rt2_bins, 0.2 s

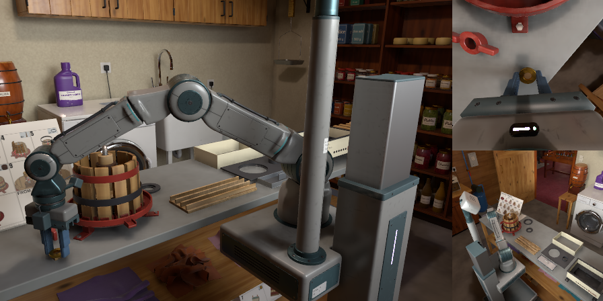R 323 597 780, 0 0 -100, -81 -59 0, 34. Base. Camera -539 772 1265, 74 -61 -28, -63 -78 1

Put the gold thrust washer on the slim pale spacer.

0 128 128 141 128 128 128 255 128 128 128
